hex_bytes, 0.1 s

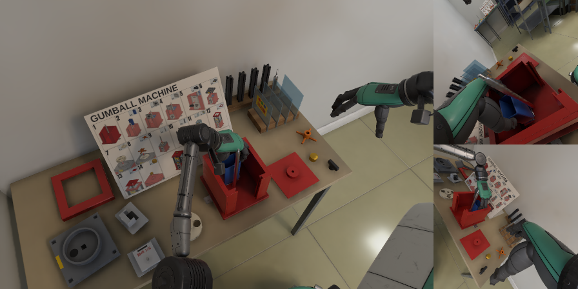R 358 607 474, -1 100 0, -82 -1 58, 96, tips 15 -12 123, 21 106 124, 4 106 125, -13 107 122, -28 104 102. L 50 801 477, 1 100 3, -89 2 -46, 55, tips 14 -10 124, 24 -79 126, 6 -80 126, -10 -43 56, -22 -42 51. Base. Camera 925, 1 83 56, 100 -1 0

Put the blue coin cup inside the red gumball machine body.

8008008008008008000008008008008008008008008008008008008008008008008008027A18008008005AF80081E8007FF7BE7FF7FF7BD7FD8008008007FC80080C800800800
